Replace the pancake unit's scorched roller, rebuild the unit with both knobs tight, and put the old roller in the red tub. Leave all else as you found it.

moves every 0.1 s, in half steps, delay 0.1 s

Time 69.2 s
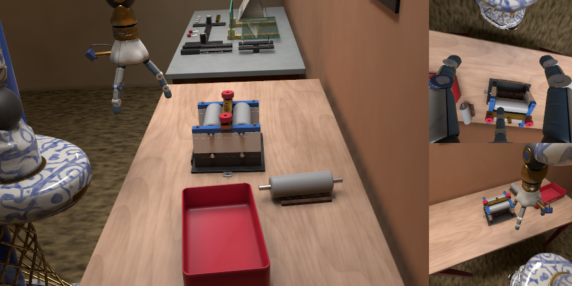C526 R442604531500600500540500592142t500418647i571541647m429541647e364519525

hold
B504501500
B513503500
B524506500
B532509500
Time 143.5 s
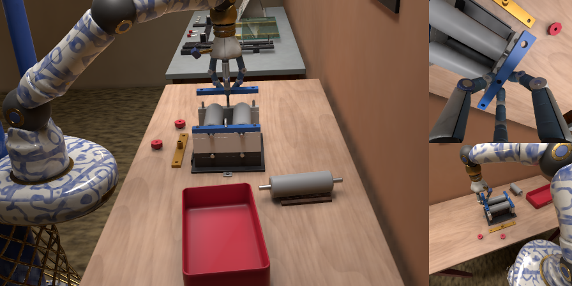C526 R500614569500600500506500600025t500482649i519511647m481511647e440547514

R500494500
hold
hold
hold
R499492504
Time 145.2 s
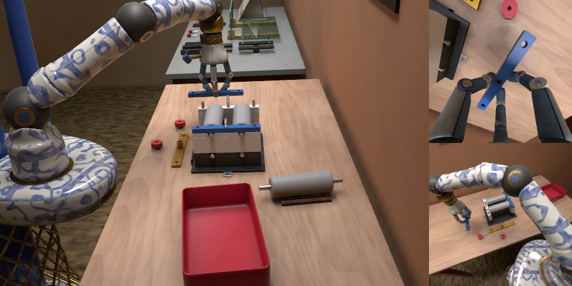C526 R491635608500600493507507600025t500482649i519511647m481511647e447562544

R494580520
R498564511500500500500
R499546504
R499530502
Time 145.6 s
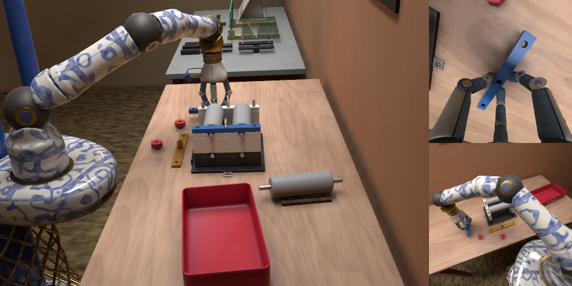C526 R490649612500600493507507599025t500482649i519511647m481511647e450568548

R498518499
R499508497
R501502498
hold
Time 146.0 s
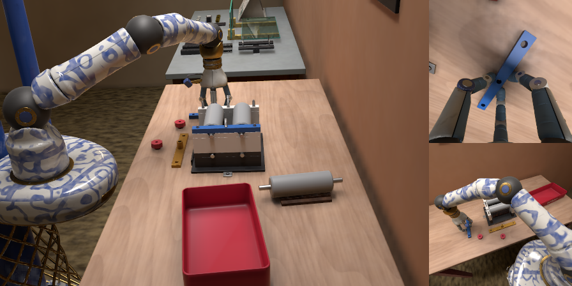C526 R490651611500600493507507599025t500482649i519511647m481511647e450569548

hold
R500502500
R500504500
hold
Ri499499499m501499499
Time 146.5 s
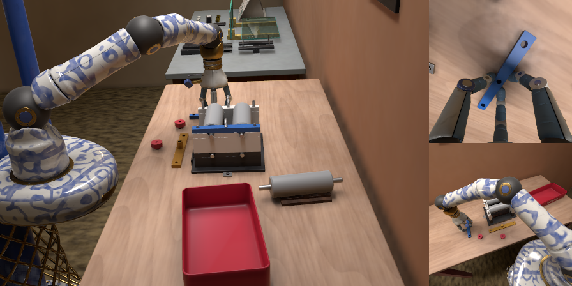C526 R490652612500600493507507599025t500482649i519511647m481511647e450570548

Ri498499499m501498498
Ri497497499m501495498
Rt500513494i497494499m503494498
Rt500503499i499496500m501496500
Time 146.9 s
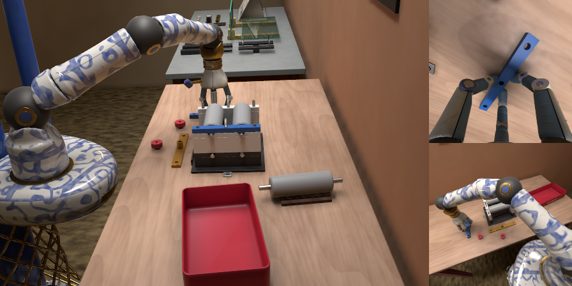C526 R490652611500600493507507600027t500487648i519517647m480517647e450570548

R500500500t500498501i501498500m500498500
Rt500497500i502499500m499499500
Rt500498500i503499500m498500500
Rt500498499i504500500m497501500
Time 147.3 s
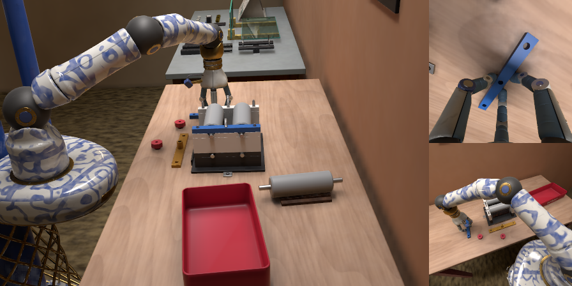C526 R490652612500600493507507600030t500483649i520516647m480516647e450570548

R498496499t500494499i507502500m494502500
R498486499t500485498i512504499m489503499
R500472500t500487498i510503499m491502499
R501446498500504500500t500493499i504500499m496500499e493482493
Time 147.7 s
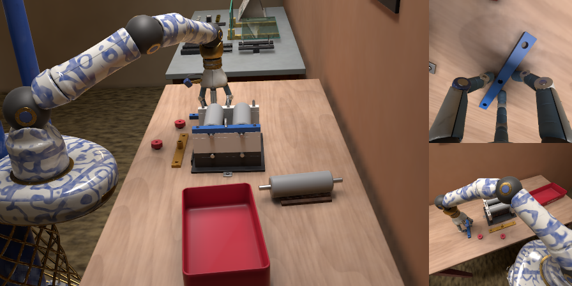C526 R490650611500600493507507599047t500472647i528518647m472518647e449568547

R500420493500508500500i499498500m501498500e488470490
R500404478501520498500i497497500m503497500e482456481
R503398463501538498500i496498500e478448471
R504404443502560497500e476440460
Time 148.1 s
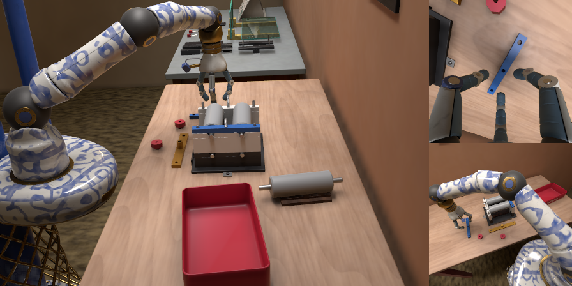C526 R490633609500600494518506598049t500468647i529517646m472517647e446560543

R506416425501576496500m501499500e472438448
R507434413501590496500
R507448409502596497500
R508464407503598495500
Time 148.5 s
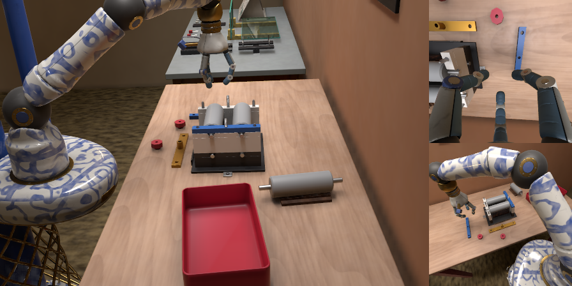C526 R492617593500600494569504573046t500468647i527516646m473516646e439547532

R508472405502600497500
R508482405502600497500
R509488406502598497500
R508492405502598497500e465472463
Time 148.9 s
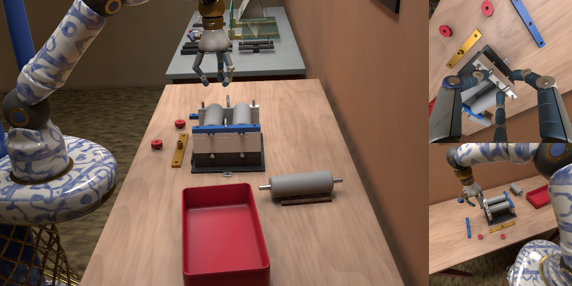C526 R493612573500600496600500509046t500468647i527516646m473516646e430537523

R508494405502600497500
R508496405503600499500
R507496406503598499500
R508498405501598498500
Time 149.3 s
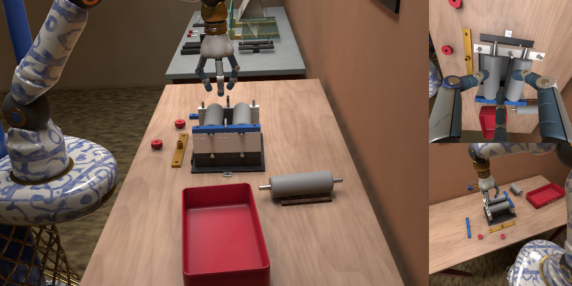C526 R495611553500600498580499440046t500468647i527516646m473515646e423533517

R507500406501598498500
R508506407501596498500
R508512415501588498500
R505518434500568500500
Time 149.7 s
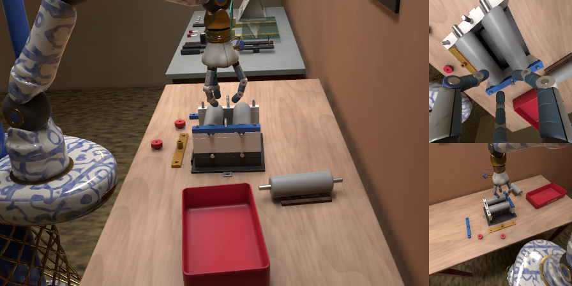C526 R497612534500600500523500403046t500468647i527516646m473516646e420531514

R504524457500546500500
R502528479500524500500
R500528493
R498520499
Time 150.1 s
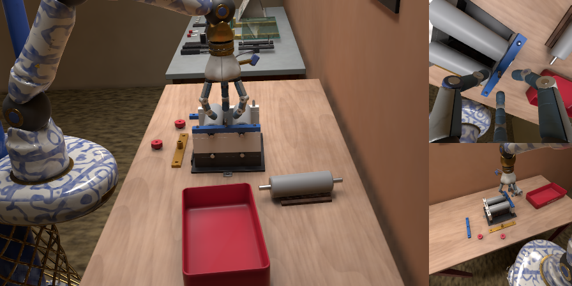C526 R497617526500600500493500400046t500468647i527516646m473516646e421531513

R502510501
R500504500
hold
hold
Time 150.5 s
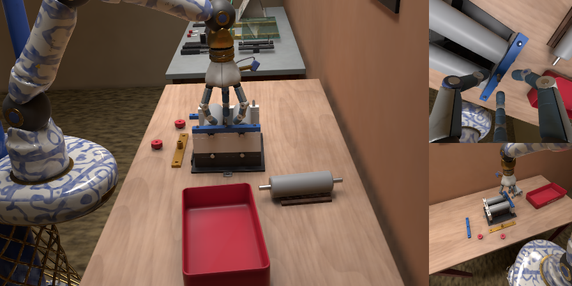C526 R497619526500600500493500400046t500468647i527516646m473516646e421532513

hold
R500512500e503504492
R498524499
R498530499
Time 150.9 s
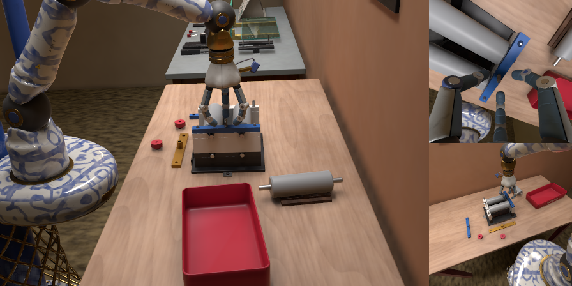C526 R497622526500600500494500400046t500468647i527516646m473516646e422532512

R499526502
R500516500
R500506500
hold
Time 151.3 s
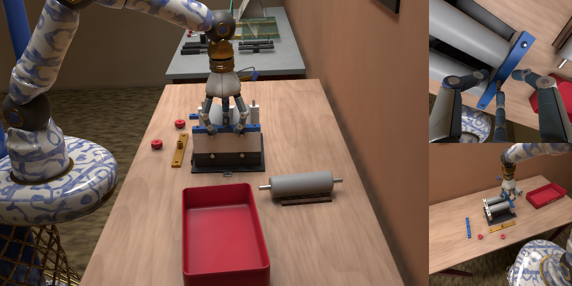C526 R497625526500600500494500400046t500468647i527516646m473516646e423533511

hold
Rt500510500i492495500m509495500
Rt500512501
Rt500515499
Rt500517497
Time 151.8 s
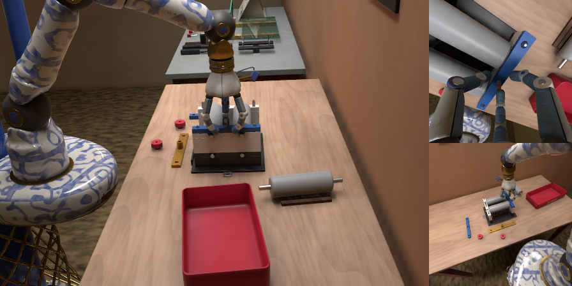C526 R497625526500600500494500400030t500478647i521512646m479512647e423533511

Rt500518494i497498500m504497499
Rt500518494i495495500m506494499
Rt500520492i494491499m507491497
Ri493487498m508487496
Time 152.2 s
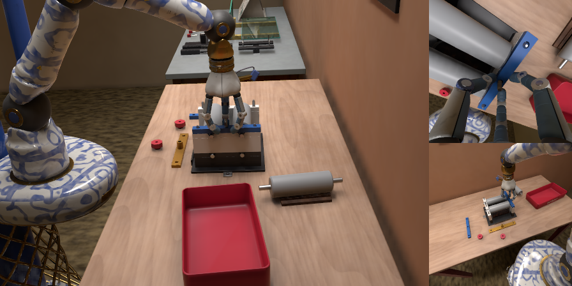C526 R497625526500600500494500400026t500484648i519514648m481514648e423533512

Ri492484496m509484494
Ri492482493m509482493
hold
R499502497
R499500497
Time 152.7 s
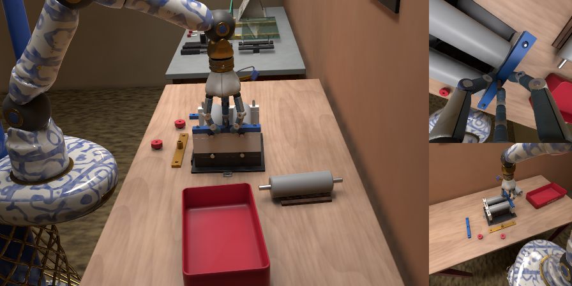C526 R497625526500600500494500400025t500483649i519512648m481512648e422533511

R499490497
R500478500
R500462500
R498454499
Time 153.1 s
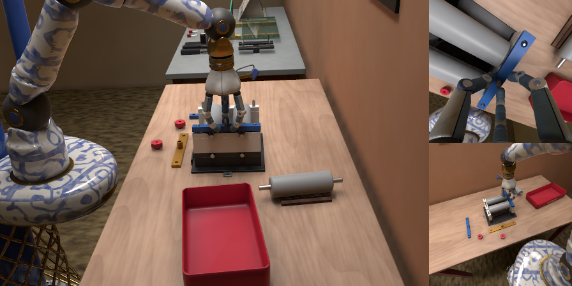C526 R497622526500600500494500400025t500482650i519511648m481511648e421532512

R498458499
R500466500
R501478498
R500488500
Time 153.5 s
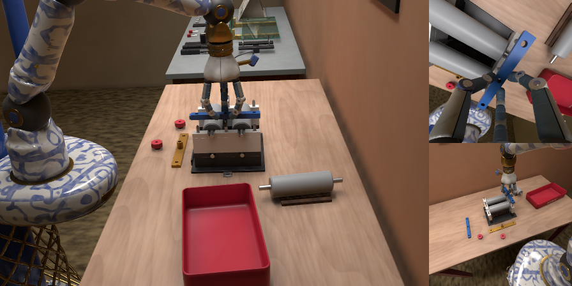C526 R497614526500600500494500400025t500482650i519511648m481511648e419531512

hold
R500498500
hold
hold
R497492508
